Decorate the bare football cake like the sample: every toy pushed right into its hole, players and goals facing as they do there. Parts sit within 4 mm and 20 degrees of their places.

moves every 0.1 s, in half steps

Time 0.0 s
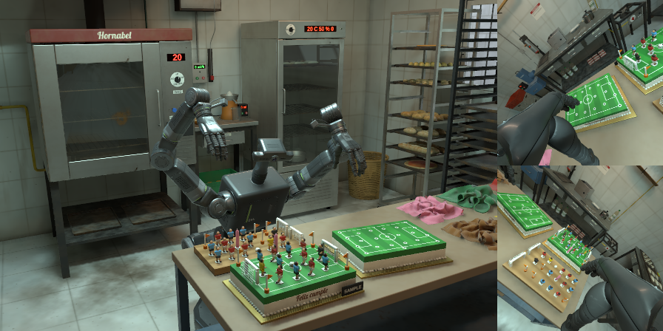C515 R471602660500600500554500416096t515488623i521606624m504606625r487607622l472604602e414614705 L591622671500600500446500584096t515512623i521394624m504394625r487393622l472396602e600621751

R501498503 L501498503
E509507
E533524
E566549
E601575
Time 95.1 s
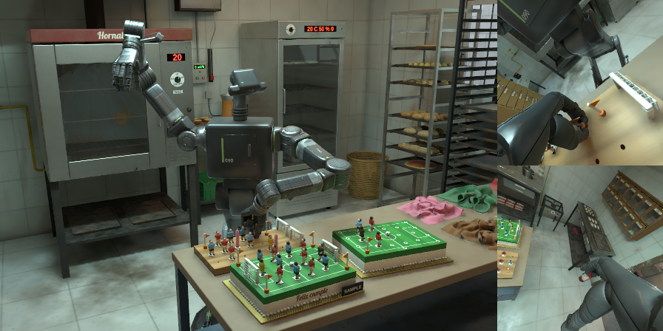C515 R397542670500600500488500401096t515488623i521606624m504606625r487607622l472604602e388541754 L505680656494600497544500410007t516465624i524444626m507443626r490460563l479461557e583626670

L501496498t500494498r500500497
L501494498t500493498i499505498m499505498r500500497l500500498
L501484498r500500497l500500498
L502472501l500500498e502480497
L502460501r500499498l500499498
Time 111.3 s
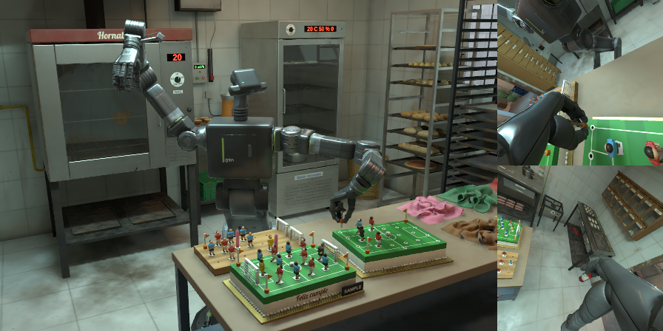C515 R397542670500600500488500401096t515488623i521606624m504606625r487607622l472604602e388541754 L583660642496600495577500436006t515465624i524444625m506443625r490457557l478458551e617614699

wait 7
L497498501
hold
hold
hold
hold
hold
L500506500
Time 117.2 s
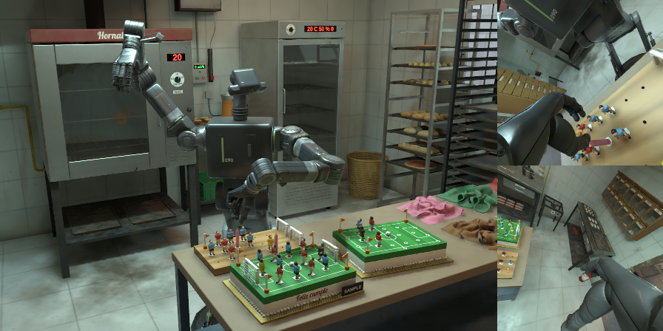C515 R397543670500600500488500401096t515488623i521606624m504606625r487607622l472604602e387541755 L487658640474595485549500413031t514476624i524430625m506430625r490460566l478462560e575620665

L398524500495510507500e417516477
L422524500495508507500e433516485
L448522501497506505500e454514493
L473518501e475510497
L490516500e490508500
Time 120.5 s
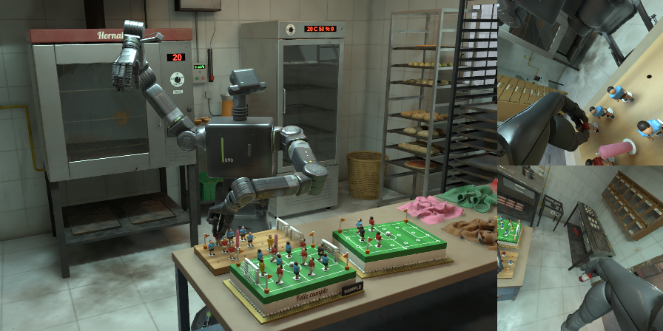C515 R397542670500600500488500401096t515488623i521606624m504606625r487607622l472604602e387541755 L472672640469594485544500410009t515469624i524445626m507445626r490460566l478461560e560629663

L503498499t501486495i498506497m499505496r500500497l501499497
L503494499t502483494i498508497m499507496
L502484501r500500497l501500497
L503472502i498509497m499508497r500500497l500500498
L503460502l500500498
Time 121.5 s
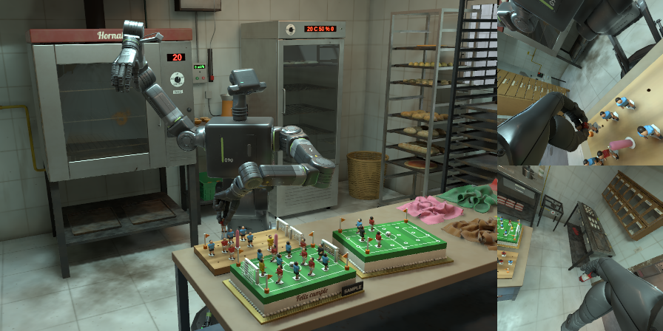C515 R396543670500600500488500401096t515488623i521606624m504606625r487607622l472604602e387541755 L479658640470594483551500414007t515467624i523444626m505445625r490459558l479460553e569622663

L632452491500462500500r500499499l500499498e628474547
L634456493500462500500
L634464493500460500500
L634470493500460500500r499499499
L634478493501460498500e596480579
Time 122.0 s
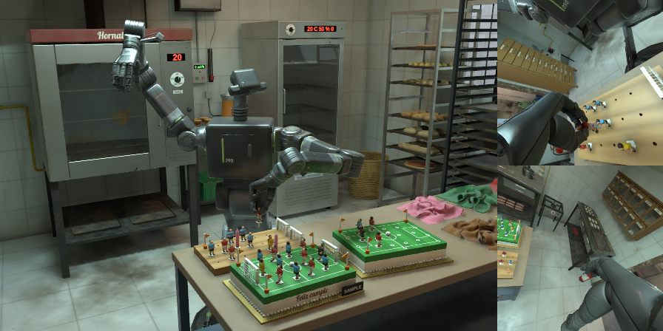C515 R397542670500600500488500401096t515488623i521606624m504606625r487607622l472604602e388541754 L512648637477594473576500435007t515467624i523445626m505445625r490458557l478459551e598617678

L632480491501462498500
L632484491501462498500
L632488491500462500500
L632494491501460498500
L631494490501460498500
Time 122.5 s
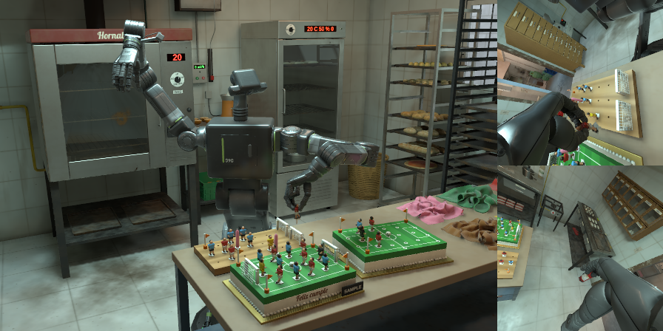C515 R397542670500600500488500401096t515488623i521606624m504606625r487607622l472604602e388541754 L544645635487594468593500463007t515467624i523445626m505445625r490458556l478459551e616613698

L632498489501460498500
L630500488500460500500
L632504489500460500500
L631506490501462498500
L632508489499460497500t500485495r500499499
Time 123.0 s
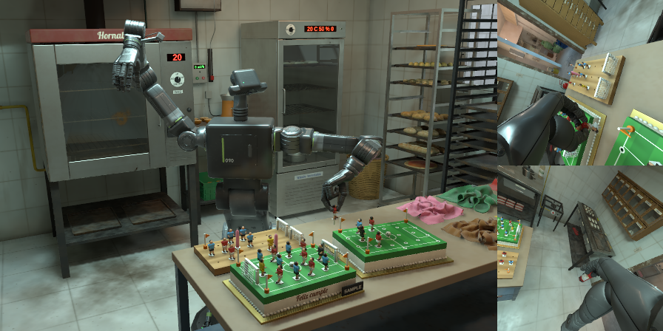C515 R397542670500600500488500401096t515488623i521606624m504606625r487607622l472604602e388541754 L577646632498594466600500495007t515467624i523445626m505445625r490458556l478459551e624610716

L630512488499460497500
L630516488499460497500
L624516489500462500500
L601518492500470500500
L569518494501478498500
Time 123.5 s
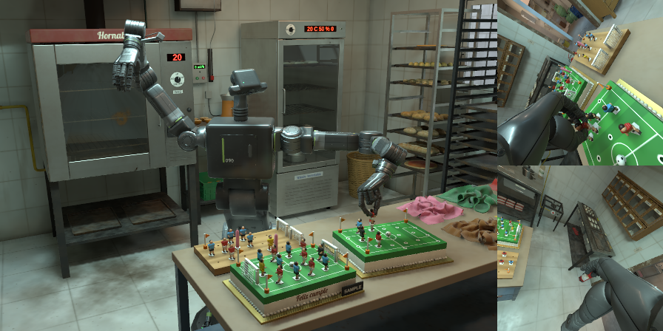C515 R398542670500600500488500401096t515488623i521606624m504606625r487607622l472604602e388541754 L608650630509594467596500527007t514467623i523445626m505445625r490457556l478459551e627608725

L532518496
L509514497
L497512498
L496508499
L497504501
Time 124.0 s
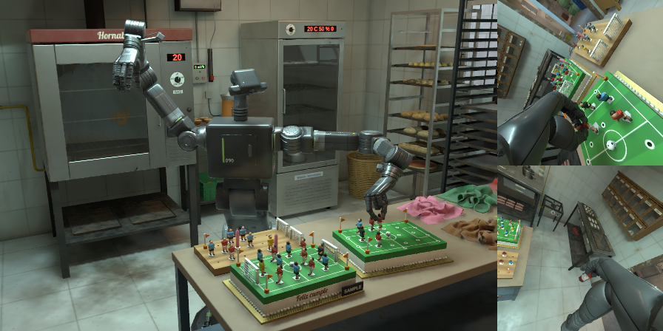C515 R397542670500600500488500401096t515488623i521606624m504606625r487607622l472604602e388541754 L612653629511594469595499531007t514467623i523445626m505445625r490457556l478459551e627608725

hold
hold
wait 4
L494498498
hold
hold
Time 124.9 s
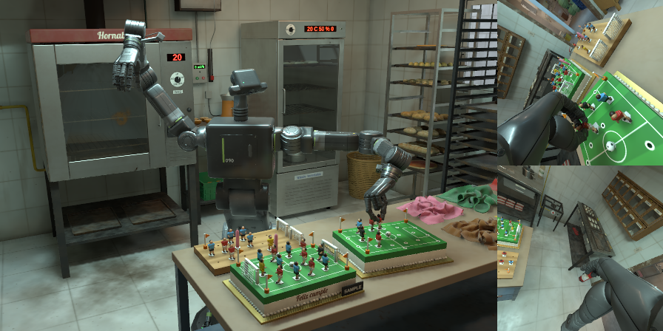C515 R397542670500600500488500401096t515488623i521606624m504606625r487607622l472604602e388541754 L612654629511594469595499531007t514467623i523445626m505445625r490457556l478459551e627608725

L497498498
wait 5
L496502502498500503500
L495506507499498504500
L497508505499498504500
L496506502
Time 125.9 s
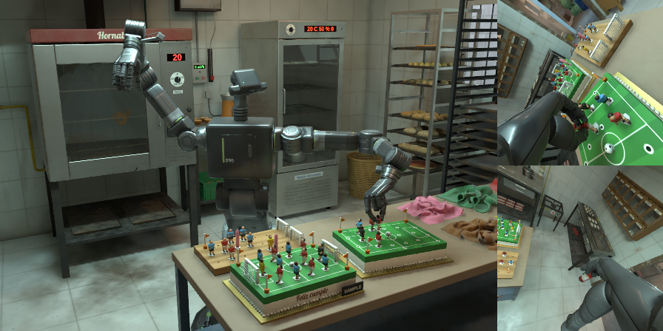C515 R397542670500600500488500401096t515488623i521606624m504606625r487607622l472604602e388541754 L611655630510594468595501532007t514467623i523445626m505445625r490457556l478459551e627608726

L496508495
L496510492
L495510489
L497510491
L496510495t501486496i498510496m500508495
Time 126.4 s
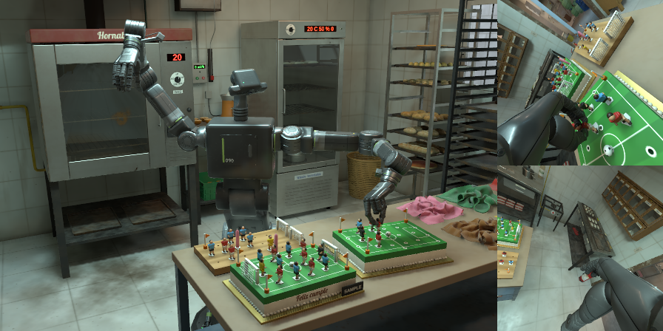C515 R397542670500600500488500401096t515488623i521606624m504606625r487607622l472604602e388541754 L611657628509594468595502532007t514467623i523445626m505445625r490457556l478459551e627609724

L497514498
L497516501
L499518502
L499516502
L497512501t501484495i499508497m500507497
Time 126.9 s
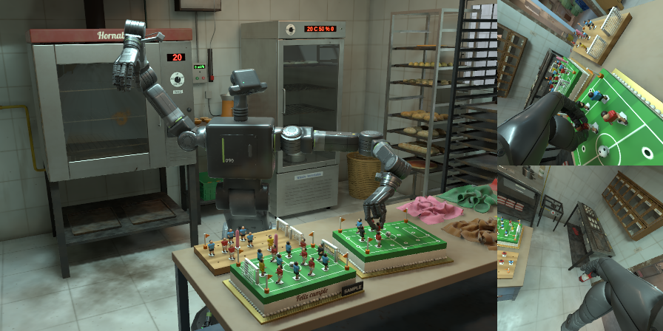C515 R398542670500600500488500401096t515488623i521606624m504606625r487607622l472604602e388541754 L611662629509594468595502532007t514468624i523446625m506445625r490457556l478459551e627609724

hold
hold
hold
L498498499t502488497i498506498m499506497
L498496499t501496499i499502499m500502499
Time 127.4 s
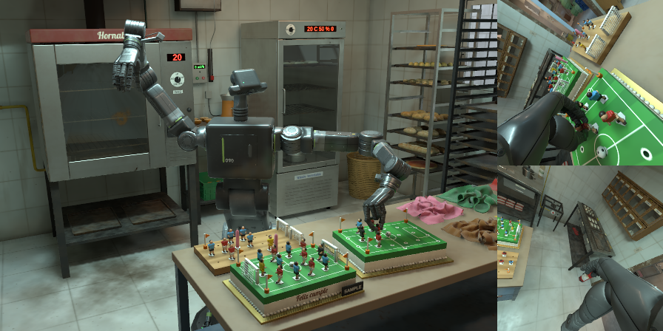C515 R397542670500600500488500401096t515488623i521606624m504606625r487607622l472604602e388541754 L611662629509594468595502532007t514468624i524446625m506445625r490457556l478459551e627609724

Lt500501500i500499500m500499500
Lt500501500m500499500
Lt500502500i500498500m500498500
L498496499t500502500i500498500m500498500
L498490499t500505500i500493500m500493500r500501501l500501501
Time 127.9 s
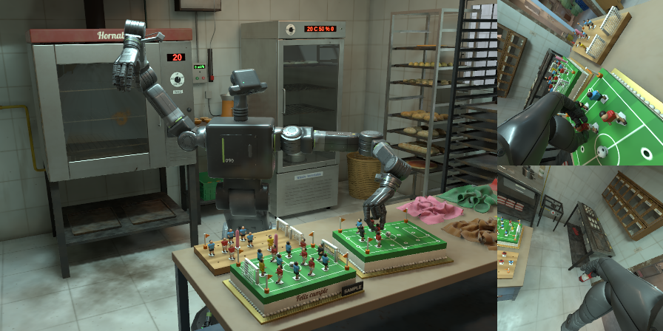C515 R397542670500600500488500401096t515488623i521606624m504606625r487607622l472604602e388541754 L611662629509594468595502532012t514470624i524443625m506442625r490457556l478459551e627609724

L497482501t501506500i500490500m500491500r500501502l501502503
L497474501t501503500i500491500m500492500r500502506l501502505
L494468501t501500500r500501504
L481466499500496500500
L457466499503492499500r500500502l500499503
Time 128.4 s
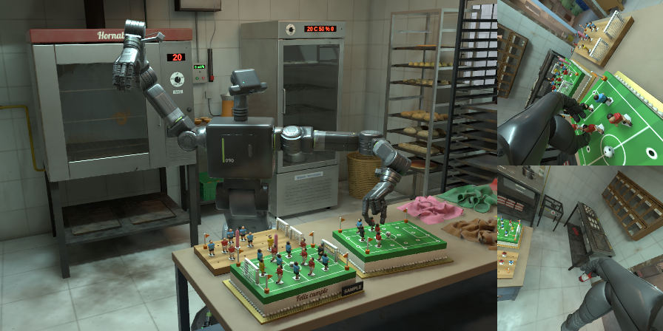C515 R398542670500600500488500401096t515488623i521606624m504606625r487607622l472604602e388541754 L610656629509594468595502532026t515474624i524433625m506433625r490459561l479461556e627608725

L420470500504484501500l500500504
L388474500506476502500r500500502l500500503
L370480502505472503500r500500502
L368484501505472503500r500500502
L368486501505472503500r500500502e493508461
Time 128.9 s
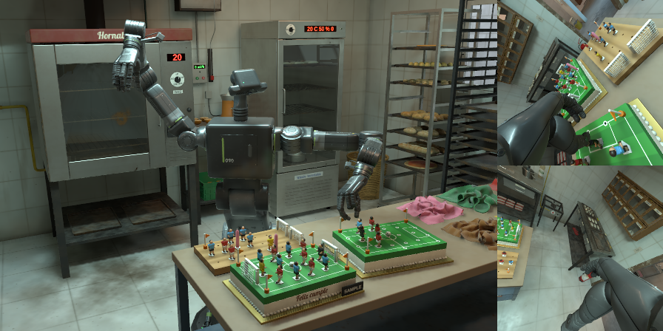C515 R397542670500600500488500401096t515488623i521606624m504606625r487607622l472604602e388541754 L585651629514596474587501549026t515474624i524433625m506433625r490459564l478461559e626609723

L366488500505472503500e487508445
L370492502505472503500r500500501
L370496502507470505500
L368496501505470506500
L371498501504470505500
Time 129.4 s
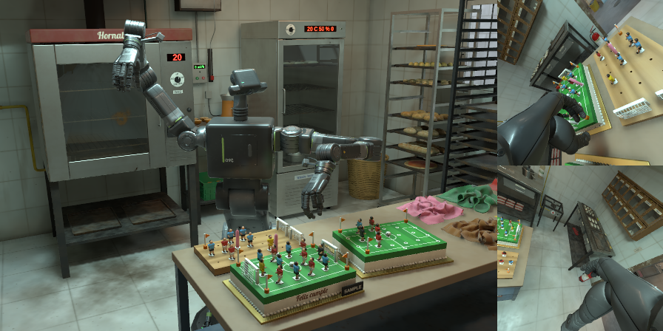C515 R397542670500600500488500401096t515488623i521606624m504606625r487607622l472604602e388541754 L554650630516597482573500568026t515474624i524433625m506433625r490459565l478461559e621612707

L371500501504472505500
L370502502504472505500
L370506502505472506500e415514395
L370508502504470505500e402510396
L372508502504470505500
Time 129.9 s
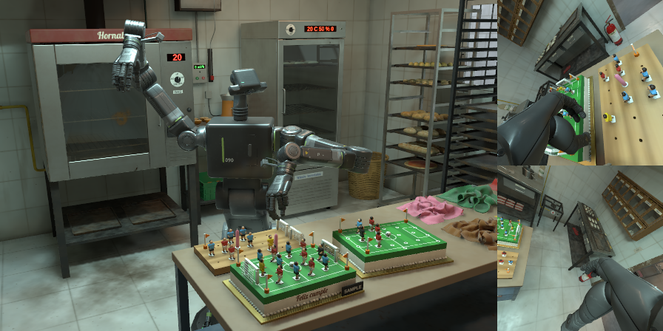C515 R397542670500600500488500401096t515488623i521606624m504606625r487607622l472604602e387541755 L523651631516598489555500583026t515474624i524433625m506433625r490459566l478461559e602616682

L374510503504472505500
L374512503503472507500
L378516504503472507500
L402518505502478504500
L432520504501486503500e428508474
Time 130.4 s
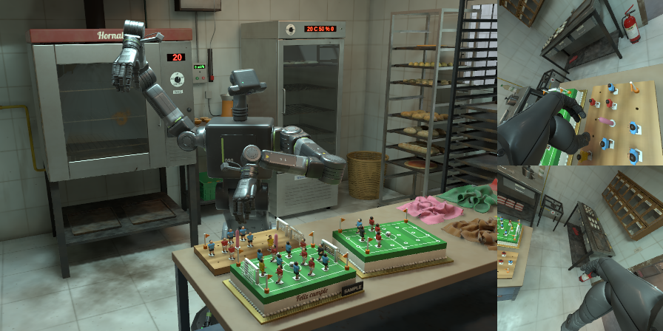C515 R397542670500600500488500401096t515488623i521606624m504606625r487607622l472604602e388541754 L493654632514599495535500594026t515474624i524433625m506433625r490459566l478461559e574620664

L467524502
L492526502499498502500
L504528501
L504526501
L502520501
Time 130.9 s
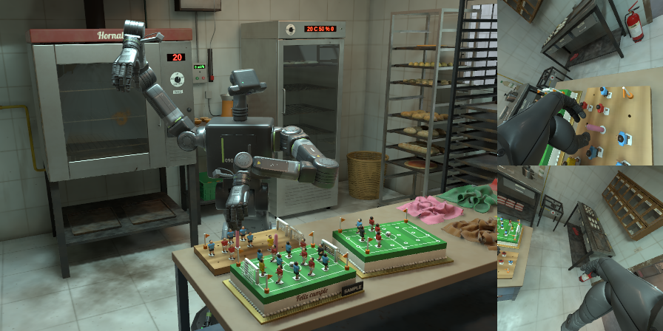C515 R397542670500600500488500401096t515488623i521606624m504606625r487607622l472604602e388541754 L489661632513599495532500595026t515474624i524433625m506433625r490459566l478461559e570623664

L502512501
hold
L502500501
hold
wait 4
L505498503
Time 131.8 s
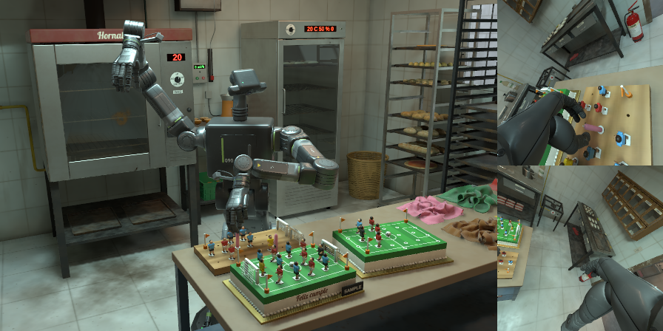C515 R397542670500600500488500401096t515488623i521606624m504606625r487607622l472604602e388541754 L489663632513599495532500595026t515474624i524433625m506433625r490459566l478461559e570624664

hold
hold
hold
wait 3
L502518501t500495500i500505500m500505500
L501536503502498501500
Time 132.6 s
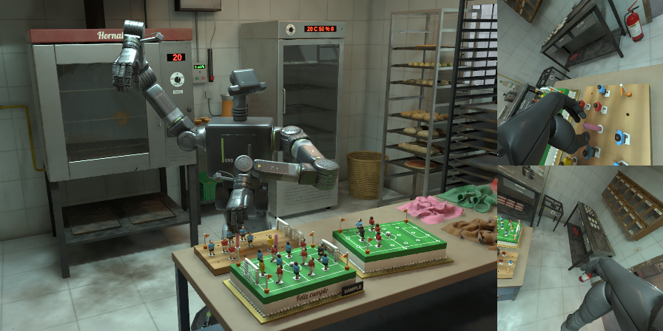C515 R397542670500600500488500401096t515488623i521606624m504606625r487607622l472604602e388541754 L489665632513599496532500595021t515472624i524435625m506435625r490459566l478461559e570624664

L502546504i500505500m500505500
L501538503t500496500i500505500m500505500
L502524501i500505500m500505500
L502512501t500496500i500505500m500505500
Lt500496500i500505500m500505500
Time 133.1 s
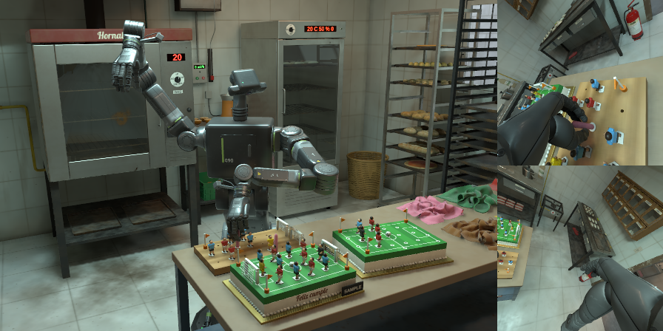C515 R397542670500600500488500401096t515488623i521606624m504606625r487607622l472604602e388541754 L489672632513599496532499595008t515466624i524443626m506443626r490459566l478461559e570629665

Lt500496500i500505500m500505500
Lt500501500m500506500
Lt500497499i499502499m500502499
Lt501491497i499503498m500502497r500500498l501500498
Li499502499m500501498r500500497
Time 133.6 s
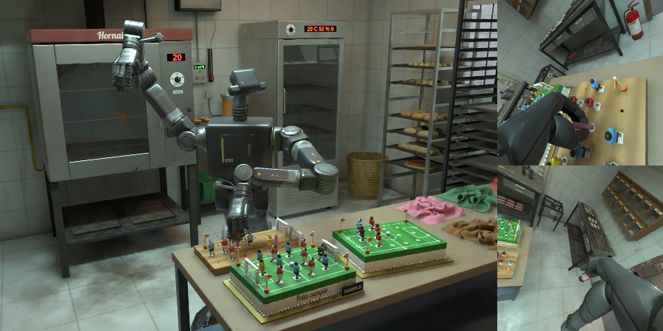C515 R397542670500600500488500401096t515488623i521606624m504606625r487607622l472604602e388541754 L489672632513599496532500595005t515465624i524445625m507445625r490459564l479461558e570629665

Li499503499m500503499l501500497
L502494501i499504499m499504499r500500497
L502484501i499505498r500500497l500500498
L502472501l500500498
L502464501r500500497l500499498e499476494
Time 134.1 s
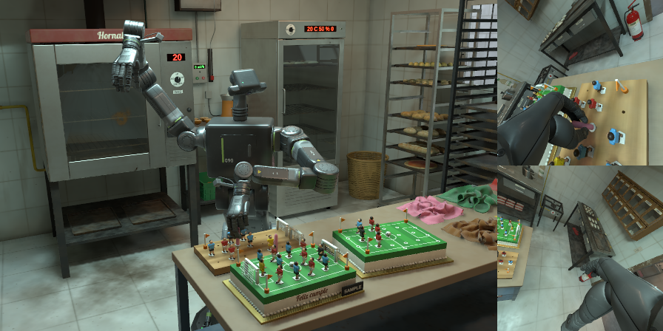C515 R397542670500600500488500401096t515488623i521606624m504606625r487607622l472604602e388541754 L489669632513599496532500595004t515464624i524445625m506446625r490460561l479461555e570628665

L504458501t500492498l501499498
L522452496r500499497l500499498
L545450492l500499498
L585448486
L617446481
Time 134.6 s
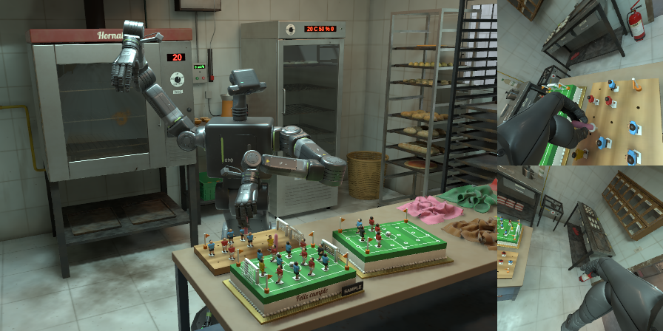C515 R396543670500600500488500401096t515488623i521606624m504606625r487607622l472604602e387541755 L500657630513599496532500595003t515464624i524445625m506445625r490459557l478459552e577622666

L636448479m500504498r499499499l500499499e613466554
L638448479e609464563
L637452478
L637456478
L635458477
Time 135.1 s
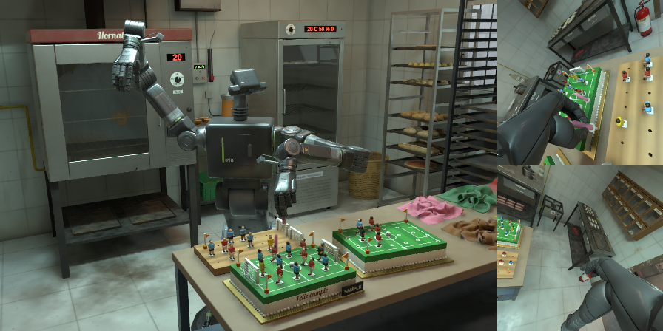C515 R397542670500600500488500401096t515488623i521606624m504606625r487607622l472604602e387541755 L533646625512599496532500595003t515464624i524445625m506446625r490458556l478458551e602615681

L635462477
L635466477
L637470478
L635474477
L635478477e536482561
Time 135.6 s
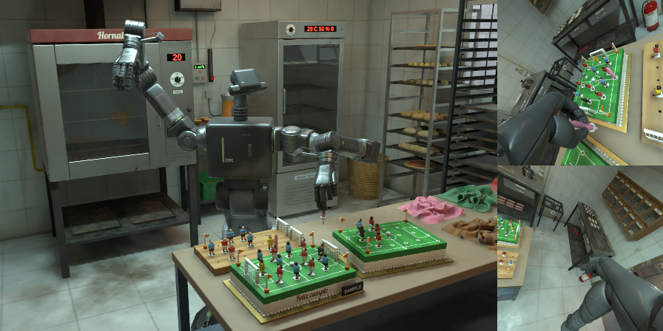C515 R397542670500600500488500401096t515488623i521606624m504606625r487607622l472604602e387541755 L566639619512599496532500595003t515464624i524445625m506446625r490458556l478458551e617611699

L632484477
L634488478
L634498478
L634504478
L634514475
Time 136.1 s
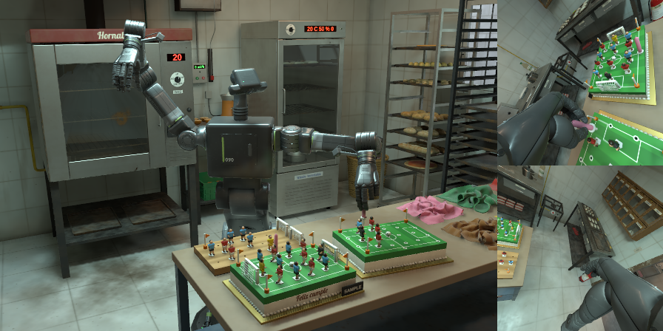C515 R397542670500600500488500401096t515488623i521606624m504606625r487607622l472604602e387541755 L598638614512599496532500595003t515464624i524445625m506446625r490458556l478458551e622609710

L634520475
L632530477
L628538479
L602542483
L570544487499500497500
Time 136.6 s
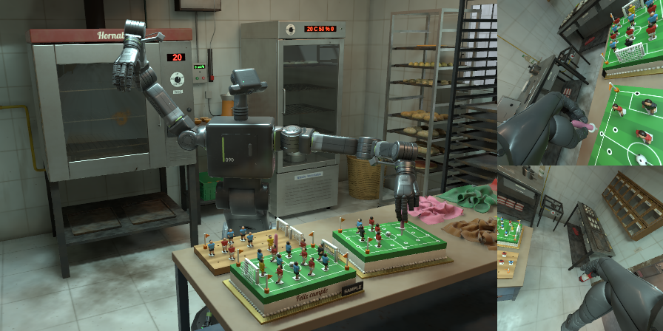C515 R398542670500600500488500401096t515488623i521606624m504606625r487607622l472604602e387541755 L628646609512599496532500595003t515464624i524445625m506446625r490458556l478458551e621611708

L533538494
L508532498
L497520501
L497510501
hold
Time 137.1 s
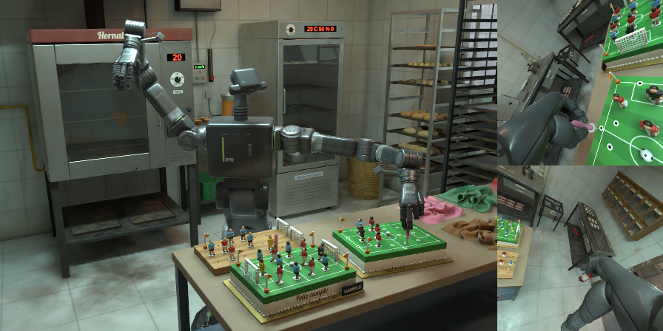C515 R397542670500600500488500401096t515488623i521606624m504606625r487607622l472604602e387541755 L630653609513599496532499595003t515464624i524445625m506446625r490458556l478458551e621613708

hold
hold
L497498501
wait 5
L494496498
hold
hold
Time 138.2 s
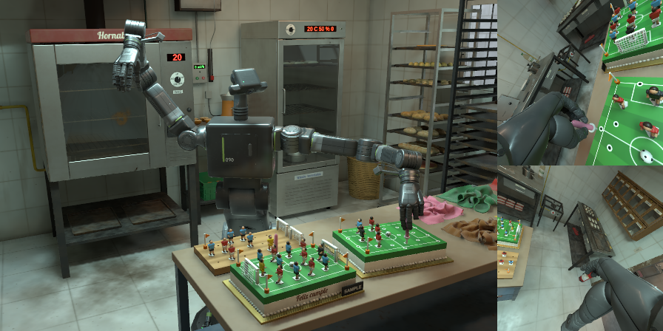C515 R397542670500600500488500401096t515488623i521606624m504606625r487607622l472604602e387541755 L630653608513599496532499595003t515464624i524445625m506446625r490458556l478458551e621613708

L497498501
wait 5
L494502501507502505500
L492504502510502507500e493496485
L493506500510500507500
L497506501
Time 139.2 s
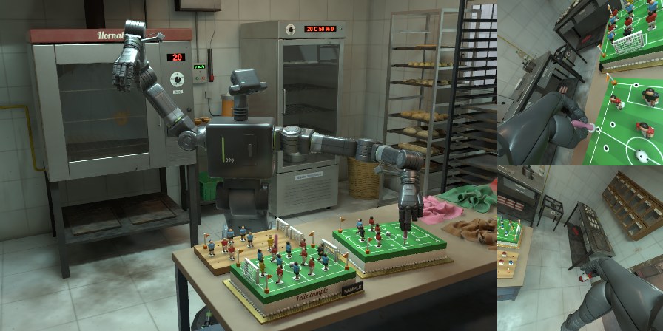C515 R397542670500600500488500401096t515488623i521606624m504606625r487607622l472604602e387541755 L629654609510600501532496595003t515464624i524445625m506446625r490458556l478458551e620612705

L499506497
L499508497
L501508496
L502510497
L499512497
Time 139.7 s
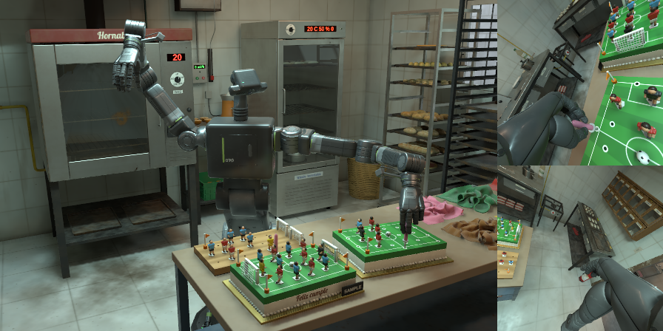C515 R398542670500600500488500401096t515488623i521606624m504606625r487607622l472604602e388541754 L630656608509600502532495595003t515464624i524445625m506446625r490458556l478458551e619613704

L498514499
L497516501
L499516502
L498514503
L496510502
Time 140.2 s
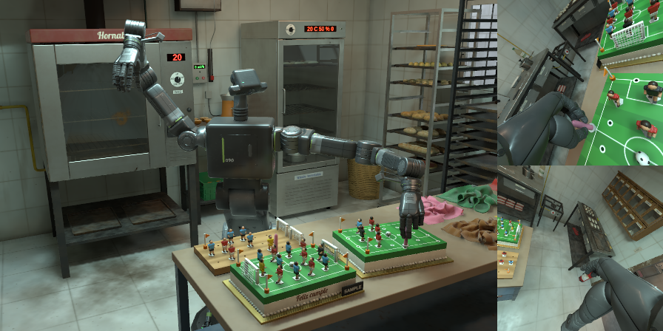C515 R398542670500600500488500401096t515488623i521606624m504606625r487607622l472604602e388541754 L630660608509600502532495595003t515464624i524445625m506446625r490458556l478458551e619614704

hold
L497500501
hold
hold
Lt500496499i500502500m500502499
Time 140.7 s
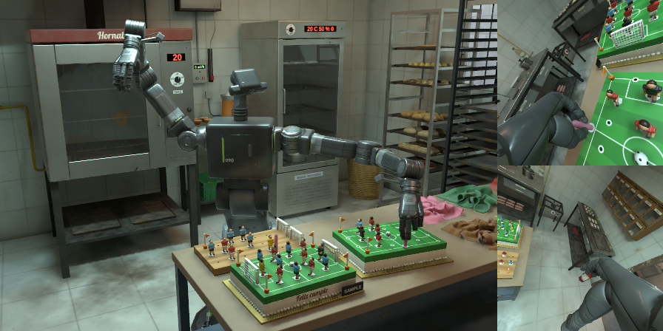C515 R397542670500600500488500401096t515488623i521606624m504606625r487607622l472604602e388541754 L630661608509600502532496595003t515464624i524445625m506446625r490458556l478458551e620614705

L498496499t500499500i500500501m500501500
Lt500501500i500499500m500499500
L498496499t500502500i500498499m500498500
Li500497499m500497499
L497494501t500503500i500497500m500497500
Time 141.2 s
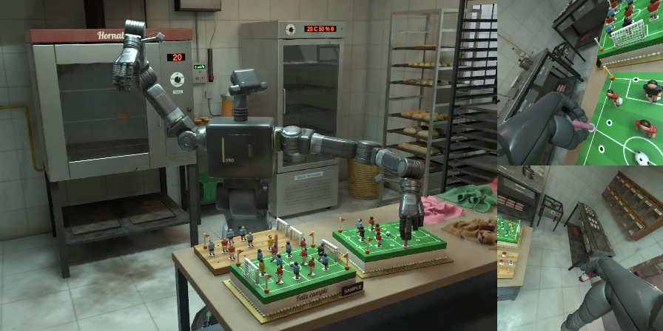C515 R398542670500600500488500401096t515488623i521606624m504606625r487607622l472604602e388541754 L630661608509600502532495595008t515466624i524443625m506443625r490458556l478458551e619614704

L497488501t500508500i500491500m500490500r500500503l501502502
L497480501i500491500m500490500r500501504l500501502
L499472502r501503505l501502506
L497466501r500501505l500500504
L487464501499506497500r500500504l500501502
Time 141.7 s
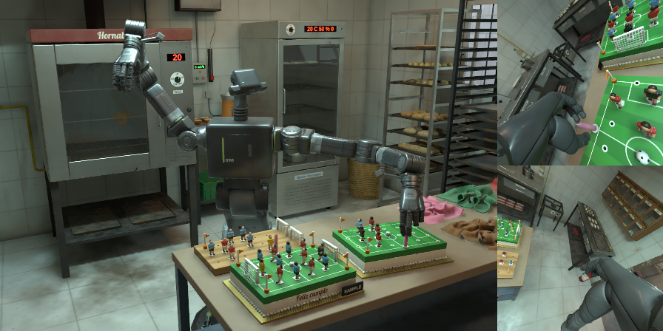C515 R398542670500600500488500401096t515488623i521606624m504606625r487607622l472604602e388541754 L630656608509600501532496595026t514474624i524433625m506433625r490460563l478460556e620613704

L470464501499514497500r500499503l500500502
L442468504498526496500r500500502
L415472504497538498500r500500502
L387478505498550496500l500500501
L370482505496560495500
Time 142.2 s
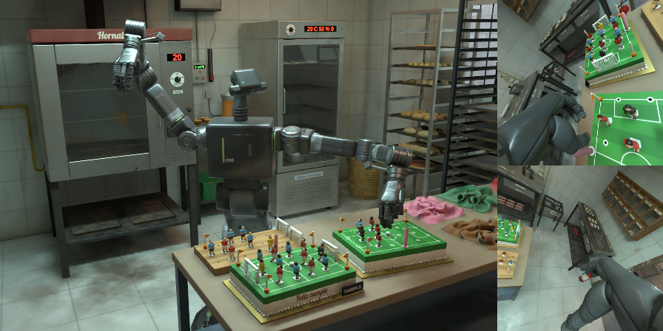C515 R397542670500600500488500401096t515488623i521606624m504606625r487607622l472604602e387541755 L615650609512599497553496584026t514474624i524433625m506433625r490460566l478460558e620613705

L360484506495564497500l501500501e490502483
L359488507495566497500e485502475
L359488507494566498500e481502468
L361492508494564498500l500501501
L361494508493564500500
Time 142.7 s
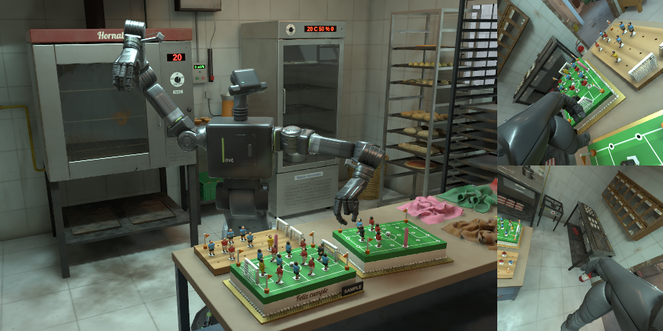C515 R397542670500600500488500401096t515488623i521606624m504606625r487607622l472604602e387541755 L578647610510598485592497540026t514474624i524433625m506433625r490460566l479461559e616614698

L362496507493564500500
L363498508493566500500
L362498507494566501500
L363500505493564503500e437508432
L363502505493564503500e430506432
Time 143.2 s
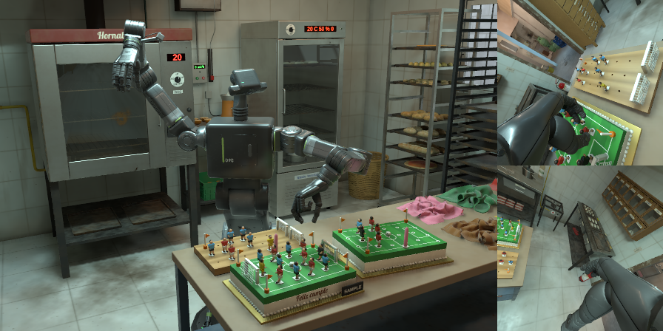C515 R397542670500600500488500401096t515488623i521606624m504606625r487607622l472604602e387541755 L545647611499597476599498487026t514474624i524433625m506433625r490460566l479461560e604617683

L365504506493564503500e422506434
L366506507493566503500e410508433
L365506506494564505500e399506435
L365508506494564505500e388504437
L366510505495564507500e376500444
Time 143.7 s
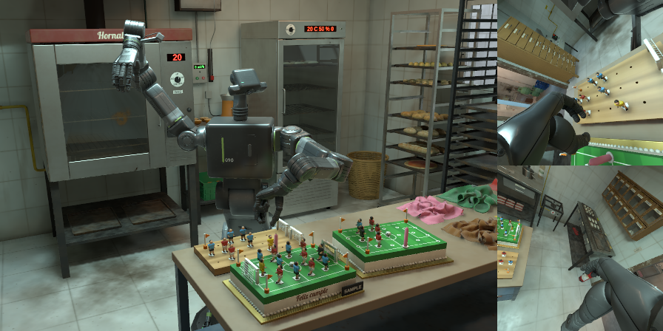C515 R397542670500600500488500401096t515488623i521606624m504606625r487607622l472604602e387541755 L511649612482596477578499437026t514474624i524433625m506433625r490460566l479461560e582618668

L368512504495564507500
L383514504497558505500
L400516504497548505500
L433518502498534503500
L459520503498522503500
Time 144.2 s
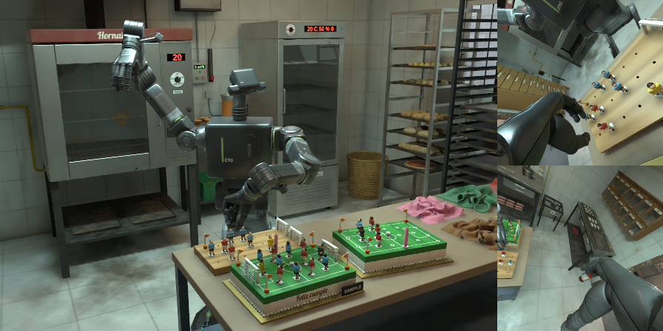C515 R396543670500600500488500401096t515488623i521606624m504606625r487607622l472604602e387541755 L487653613470594485547500412026t514474624i524433625m506433625r490460566l479461560e552617660

L483524503
L496530502
L503534499
L503536499
L502532501
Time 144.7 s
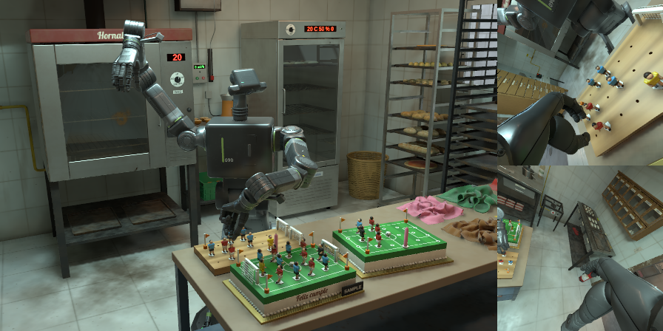C515 R397542670500600500488500401096t515488623i521606624m504606625r487607622l472604602e387541755 L485661613469594485544500410026t514474624i524433625m506433625r490460566l479461560e548620660

L501530503
L502520504
L503512502
hold
hold
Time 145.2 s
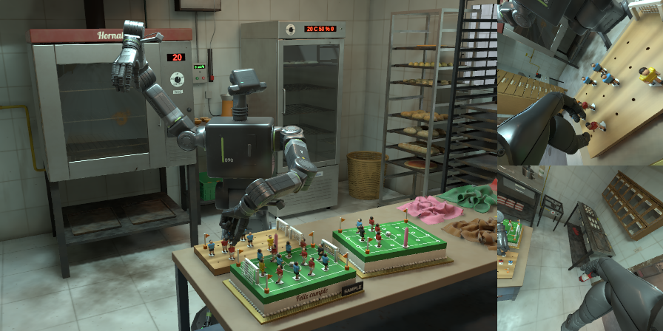C515 R397543670500600500488500401096t515488623i521606624m504606625r487607622l472604602e387541755 L485665613469594485545500410026t514474624i524433625m506433625r490460566l479461560e548623660

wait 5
L506498502
hold
L505498503
hold
hold
hold
